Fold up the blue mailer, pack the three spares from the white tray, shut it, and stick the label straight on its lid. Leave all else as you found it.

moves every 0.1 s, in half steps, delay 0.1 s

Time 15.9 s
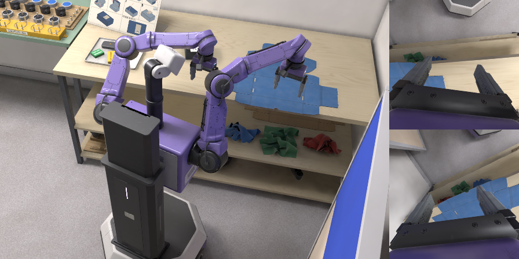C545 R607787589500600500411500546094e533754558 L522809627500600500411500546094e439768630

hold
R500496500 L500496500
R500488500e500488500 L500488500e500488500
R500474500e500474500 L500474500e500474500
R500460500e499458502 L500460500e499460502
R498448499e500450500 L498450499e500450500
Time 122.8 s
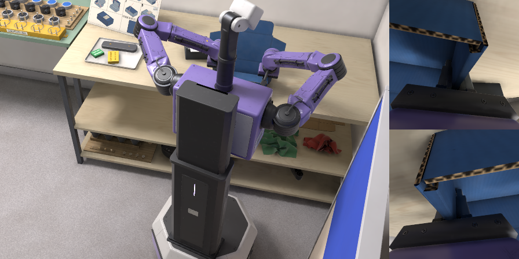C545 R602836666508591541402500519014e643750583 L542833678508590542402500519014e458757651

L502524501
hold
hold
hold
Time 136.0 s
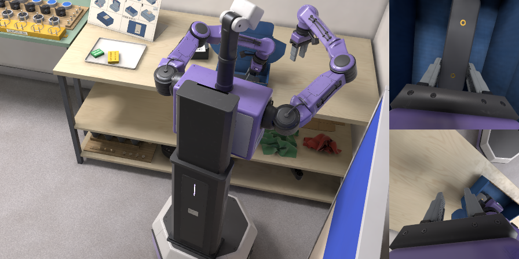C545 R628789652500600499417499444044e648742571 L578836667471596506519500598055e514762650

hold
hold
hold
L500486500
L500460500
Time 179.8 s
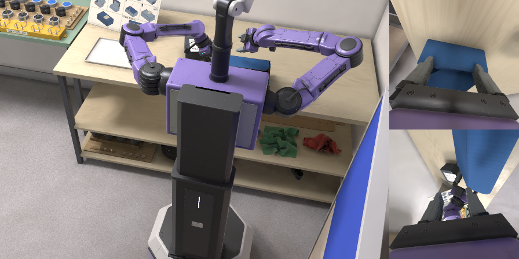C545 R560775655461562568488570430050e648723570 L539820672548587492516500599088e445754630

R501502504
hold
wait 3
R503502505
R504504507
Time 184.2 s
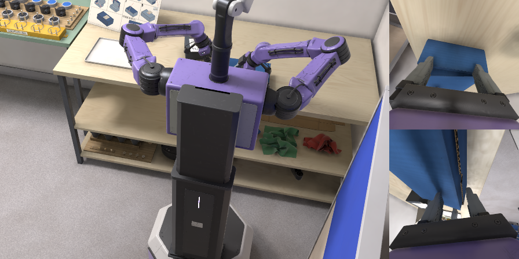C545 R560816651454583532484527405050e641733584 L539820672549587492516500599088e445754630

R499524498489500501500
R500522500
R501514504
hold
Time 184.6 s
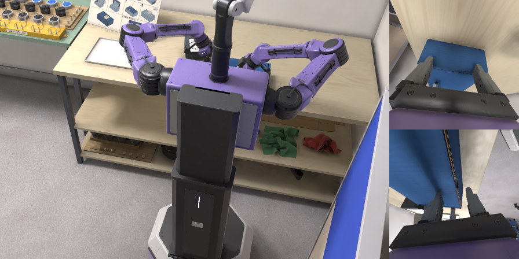C545 R560819651454584528484523404050e641734585 L539820672549587492516500599088e445754630

R501506504
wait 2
R506482502496502501500 L494512500500500506500
R516458496493508502460 L488490499498496508460
R546438490482524503460 L474460495491482510460e480472490
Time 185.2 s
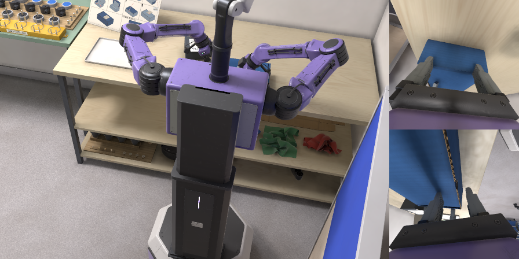C545 R560818651454585527484522404050e641735585 L538820672548587492516501599084e445754630

R580434481471544506460 L462428487482466512466e473458486
R609438475460558507479 L450414479473450513500
R626446476455568510500 L445418476466442515500
R631454477454570510500e540484424 L445426476462438516500
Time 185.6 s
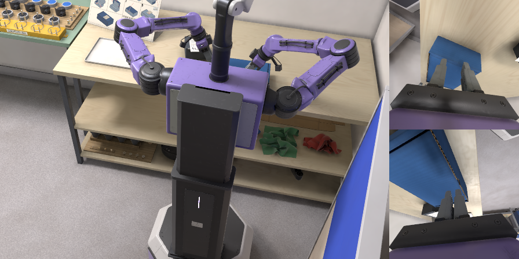C545 R575806647458587524458505410000e647728575 L531808669544589492493512599034e440747627

R631458479454570510500e534490431 L446432478463438514500
R611464482460558507500e526494445 L454442480468448512500
R585472485469546506500 L465456484476462510500
R548484491480526503500 L480476490486478506500
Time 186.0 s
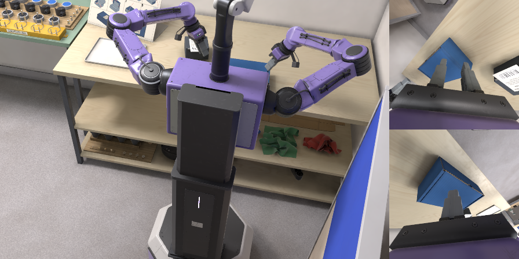C545 R597799644460590518427480435000e653726562 L522796666541591488458530586034e434739622

R522494496489512501500
R506500500
hold
hold
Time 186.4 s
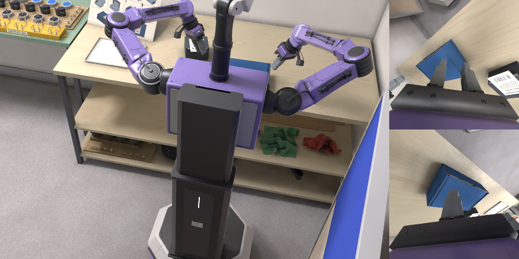C545 R601797643461591515422475443000e654725560 L521795665540591487452533581034e433737621

hold
hold
R501500498 L500500500
R499500496
hold
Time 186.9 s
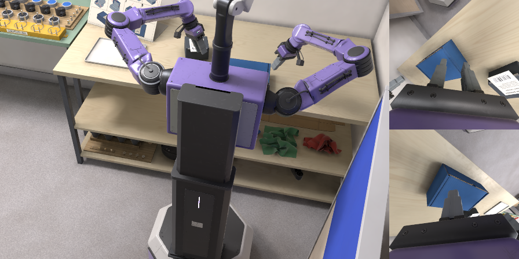C545 R601797643461591515422476443000e654725560 L521794665540591487452533581034e433737621

hold
R500500500
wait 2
B500500503
B500500516
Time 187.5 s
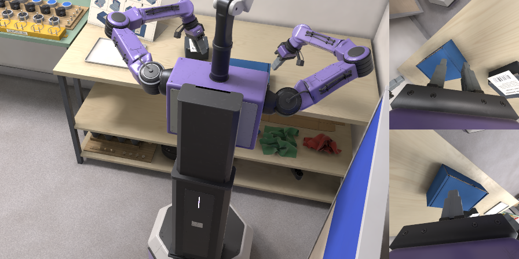C545 R601797642461591515422476443000e654725560 L521794665540591487452533581034e433737621

B500500534
R496500501 L496500501 B500500548
L494500500 B500500550
B500500541
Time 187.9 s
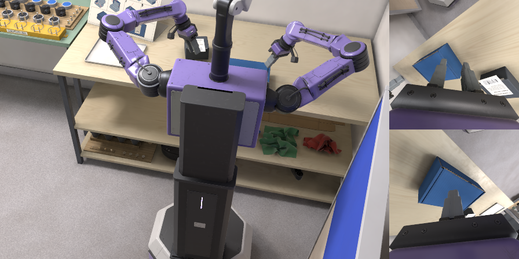C545 R592797648460591512427475437000e651725570 L510794664540591490446533577034e426737613

B500500523
R504500499
R506500500 L506500500
hold
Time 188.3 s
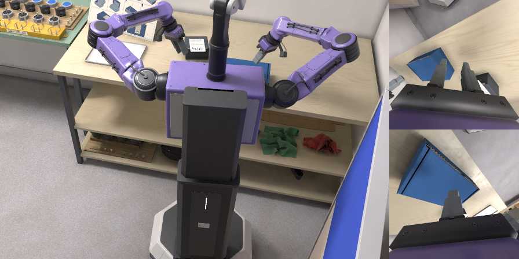C545 R582797653459591508432476431000e648725580 L499794662541591493440533573034e419737604

hold
hold
L508506515492490491500
L518514532485478481500
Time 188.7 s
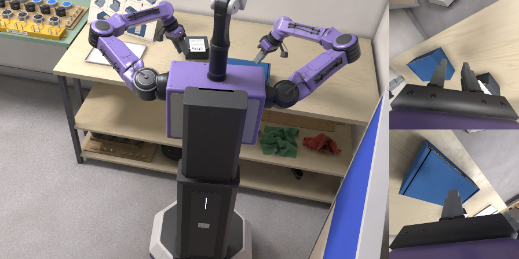C545 R582797653459591509432476431000e648725579 L499794662541591493440533573034e420737605

L532524555473464469500
L538532571466452459500
L544536579461444454500
L544536579462440450500
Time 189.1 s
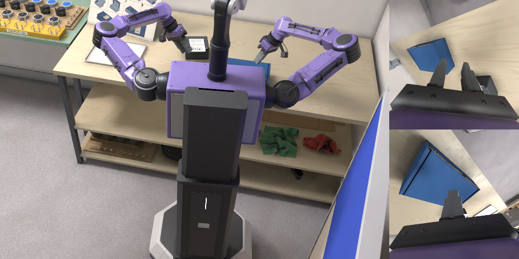C545 R582797653459591509432476431000e648725579 L504798670556582490434552555034e424741609

L538530565473436449500
L528524548487432451500e466558480
L518520532497428453500e446552457
L514516523505426454500e443554450
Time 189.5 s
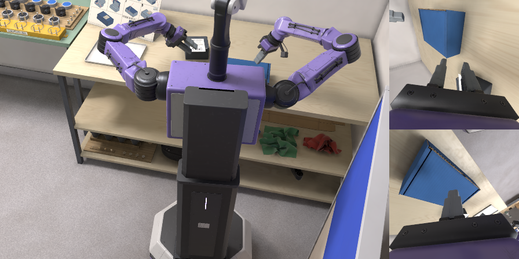C545 R582797653459591508432476431000e648726579 L512804683582557507442580515034e422754609

L511516520507424454500e448558448
L512514518506422456500e463574454
L512516518506424456500
L512516518506424458500
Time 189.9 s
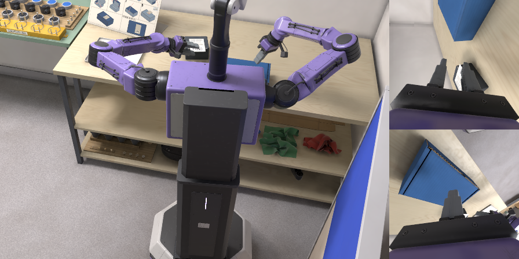C545 R582797653459591509432476431000e648725579 L514807687583536542461592497034e416761603

L509518519506424458500e520640460
L507520521507428460500e541636466
L504524522507442467500
L504526522505462476500
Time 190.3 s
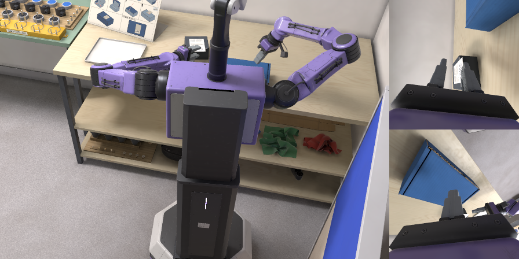C545 R582797653459591509432476431000e648725579 L517810690563516576489599488034e418783597

L502520515503480488500
hold
hold
hold
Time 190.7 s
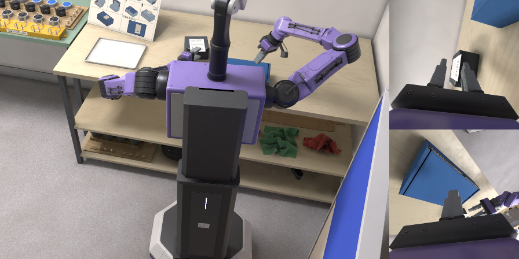C545 R582797653459591508432476431000e648725579 L517814693550509586501599490034e424794595

hold
hold
hold
L501516513
L501530527
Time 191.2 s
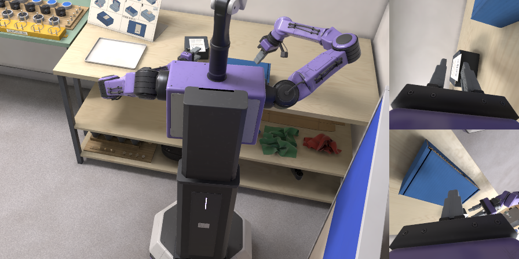C545 R582797653459591509432476431000e648725579 L517814693550508586501599490034e424794595

L499532539498502499500
L497522545
L496508544
L497502539
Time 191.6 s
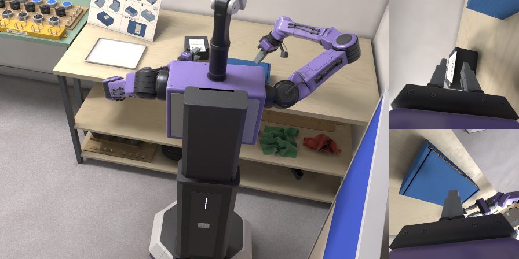C545 R582797653459591509432476431000e648725579 L517819700551509586501599489034e428796597

L497500524
hold
L497500503
hold
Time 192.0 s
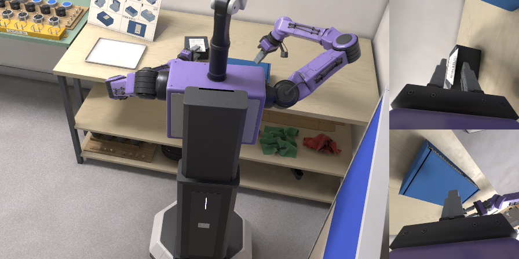C545 R582797653459591509432476431000e648725579 L517819704551509586501599489034e431797599

L498500499500498500466
L500500500
hold
hold
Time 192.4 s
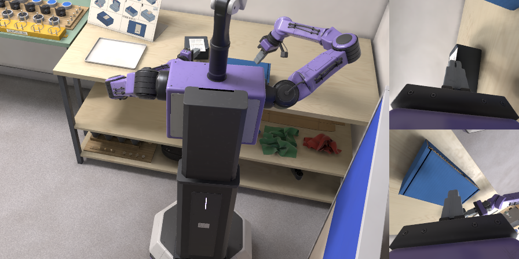C545 R582797653459591509432476431000e648725579 L517819704550509586501599489000e431797599

hold
hold
L501490498
L501476496
L502456494
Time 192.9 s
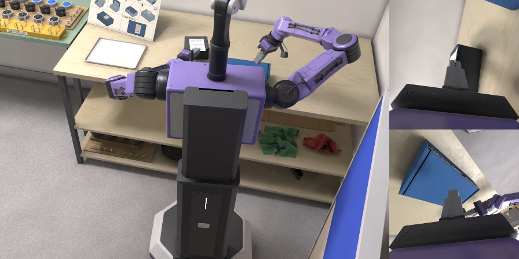C545 R582797653459591509432476431000e648725579 L517819704550509586501599489000e431796599

L503444488500502500500
L507428475500504500500
L515426456500508500500
L527448427500512500500e464470488
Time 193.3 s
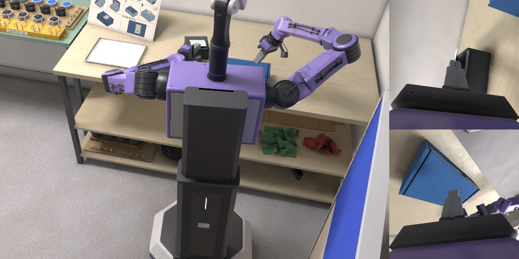C545 R582797653459591509432476431000e648725579 L517807701551509586501599489000e425787601

R501500502501502498530 L541474401500518500500e467490476
R508504515500514492500 L550494383500522500500e473504469
R517512534501530484500 L551498379501522498500
R531522559500552471500 L554502378501522498500
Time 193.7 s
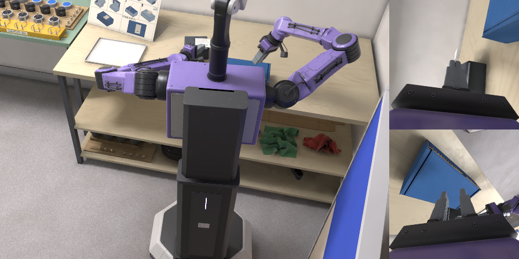C545 R583797654462592510428477434030e646723581 L524802684560509580499599489000e419786597

R539526574500566463500 L557502381500522500500
R538524571500564463500 L569504399500520500500
R532518557501552469500e423462544 L587506423500514500500
R519510535501530482500 L610510450
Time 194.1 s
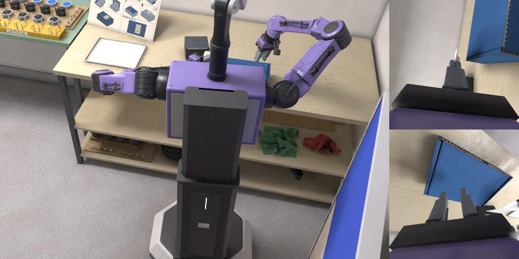C545 R589802665484597518408492461030e636715587 L533803666568509573498599489000e418786595

L625510471500504500500e593548547
R505502504501504498500 L632510482e607548547
L627512484500502500500e611544540
L606510487e597530530
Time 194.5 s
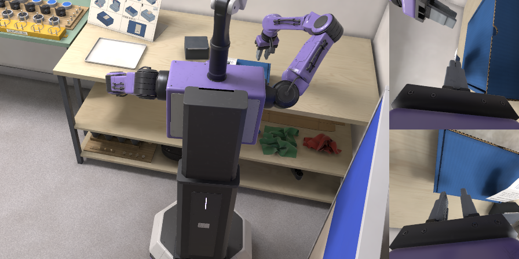C545 R591803669494598520403500474030e630713591 L554805659571509570498599489000e433794602

L580508490e576520520
L545504494
L520502497
hold
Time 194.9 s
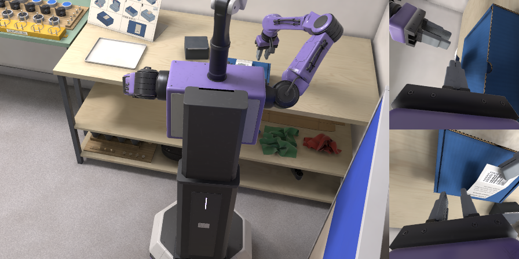C545 R591803669495598520403500475030e630713591 L570806657571509570498599489000e448799607

hold
hold
R480506513 L498516499
R455514527 L497532497
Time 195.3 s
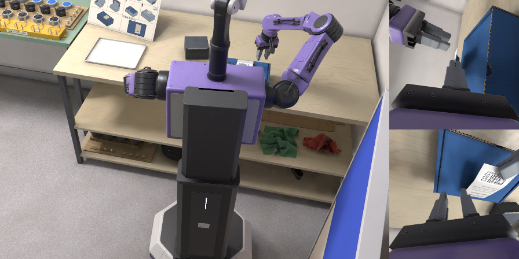C545 R591803669495598520403500474030e630713591 L570806657571509570498599489000e448799607

R424534541500498500500 L497540495498498501500
R407550548 L497534495496496501500
R416560538 L497528495489498501500
R440558522 L499524496485498502500
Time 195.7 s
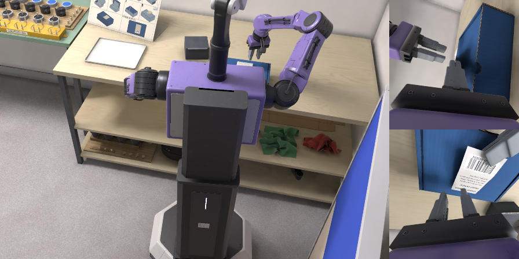C545 R581808675495598520403500474030e620716599 L570812656570510570498599488000e448801605

R469546508e476526524 L499514496487500502500
R487534501e492520514 L501506496
R498526499
R500520500
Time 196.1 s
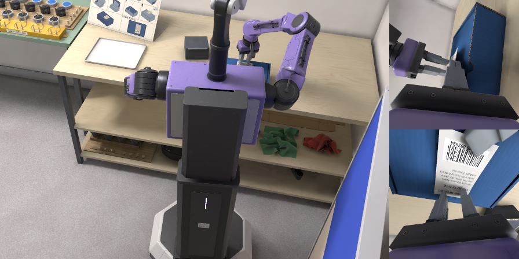C545 R572817678495598520403500474030e614721605 L570815655570516570497598481000e448800606

R500514500
L500500500500500500514
R500514500 L500498500
L499496498
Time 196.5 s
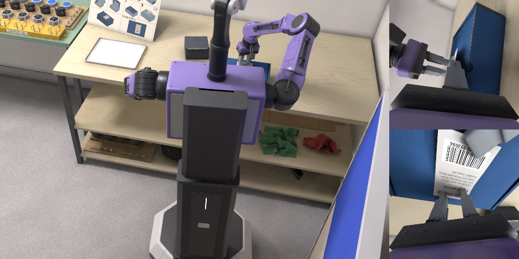C545 R573818678495598520404500474030e613722606 L570815655570516570497598481011e449800606

L498498485
R500512500 L496498472e491510487
R500498500 L494496457
R500486494 L486494454
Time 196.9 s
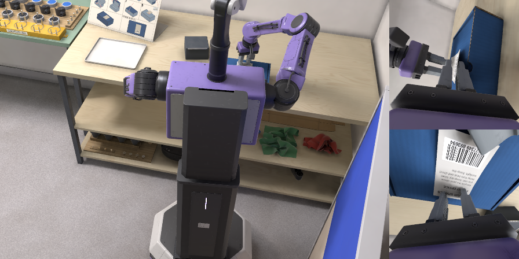C545 R573818678495598521404501474030e613721606 L569814652570516570497598481014e447801604

R494484463 L463488469
R490488435 L432478489
R489504438 L391468510e397458475
R495516467 L360462522500500500536e370438459
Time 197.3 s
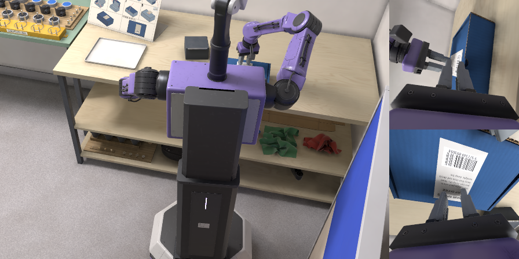C545 R571816671494598520404500474030e614715602 L561812647570516570497598481014e436798602

R498524491 L341460533e359420441
R500522500e502514509 L340460535
L362464531
R501512498 L393472524
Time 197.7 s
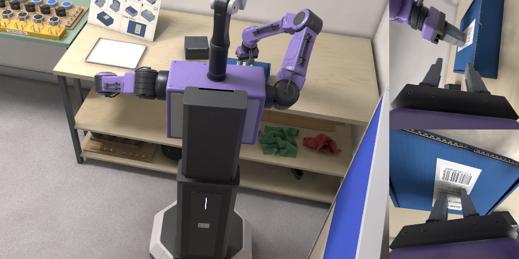C545 R571818669495598521403500474030e614716602 L537806652570516570497598481050e418787594

R501498498 L439484518
R500484494 L472494511
R496482463
R490486435
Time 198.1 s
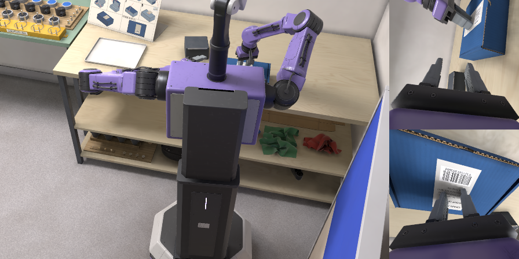C545 R571818668495598520404500474030e615716602 L523802655570516570497598481050e408778586

R490504439
R495518467
R498526493
R500526500e499512510
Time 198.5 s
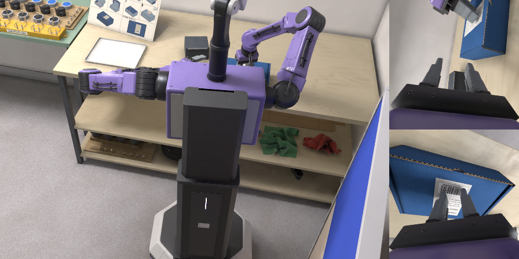C545 R569817659495598521404500474030e614711598 L523802655570516570497598481050e408778586

hold
R501512498
R501498498
R502480499
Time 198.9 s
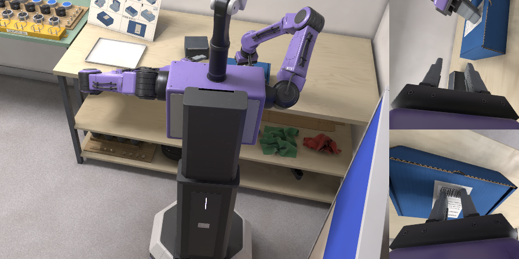C545 R569819659495598521403501474030e614711599 L523802655570516570497598481050e408778586

R504458499
R513440498500500500530 L501498498
R543436494e549482460
R577438493
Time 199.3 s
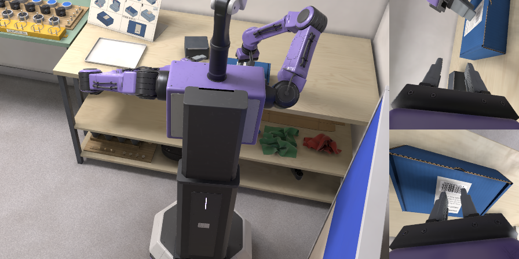C545 R570813659495598520404500474037e616709596 L523802655570516570497598481050e408778586

R613446491
R635456487
R644464485e595520421
R640468484e589528423
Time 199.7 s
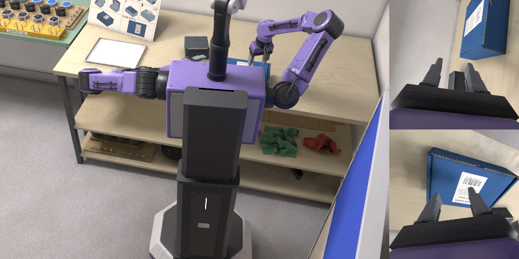C545 R587803657494598521404500474060e630707585 L523802655570516570497598481050e408778586

R618472488
R590480490
R553488496
R523496498
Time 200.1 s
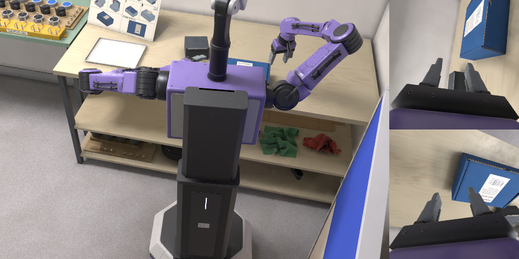C545 R609797655494598521404500473060e643712572 L523802655570516570497598481050e408778586

hold
hold
R500500500500500500500
hold
